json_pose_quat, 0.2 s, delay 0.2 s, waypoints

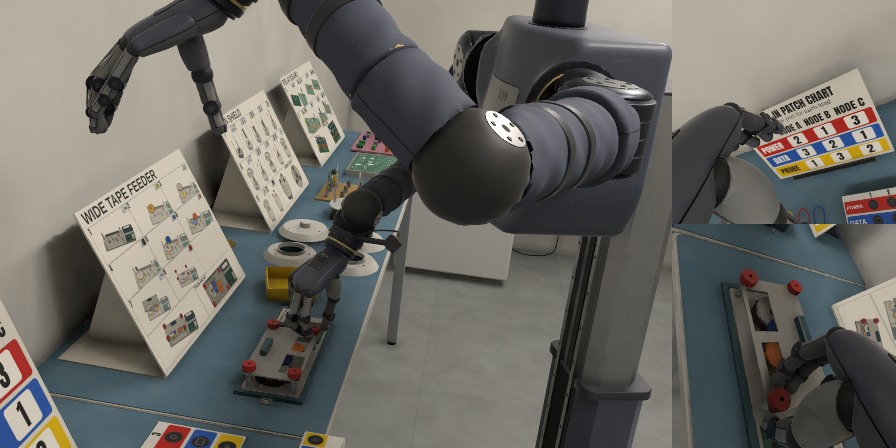R 338 -150 50, -1 0 -100, 82 57 0, 26, tips 14 26 125, 24 67 125, 6 67 125, -10 40 66, -21 39 59. L 560 253 503, 0 0 -100, -100 0 0, 96, tips 15 12 123, 21 -106 124, 4 -106 125, -13 -107 122, -28 -104 102. Base. Camera 476 1068 699, -12 -93 -35, -99 10 7
{"right": {"position": [0.338, -0.150, 0.050], "rotation": [0.004, -0.464, -0.886, 0.000], "gripper": 0.026, "thumb": [0.014, 0.026, 0.125], "index": [0.024, 0.067, 0.125], "middle": [0.006, 0.067, 0.125], "ring": [-0.010, 0.040, 0.066], "little": [-0.021, 0.039, 0.059]}, "left": {"position": [0.560, 0.253, 0.503], "rotation": [0.000, 0.707, -0.707, 0.000], "gripper": 0.096, "thumb": [0.015, 0.012, 0.123], "index": [0.021, -0.106, 0.124], "middle": [0.004, -0.106, 0.125], "ring": [-0.013, -0.107, 0.122], "little": [-0.028, -0.104, 0.102]}, "base": [0.000, 0.000, 0.000]}

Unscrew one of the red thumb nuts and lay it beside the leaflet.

{"right": {"position": [0.339, -0.149, 0.050], "rotation": [0.001, -0.794, -0.607, 0.000], "thumb": [0.015, 0.026, 0.125], "index": [0.024, 0.066, 0.125], "ring": [-0.010, 0.041, 0.066], "little": [-0.022, 0.039, 0.059]}, "left": {"position": [0.560, 0.254, 0.503]}, "base": [0.000, 0.000, -0.001]}
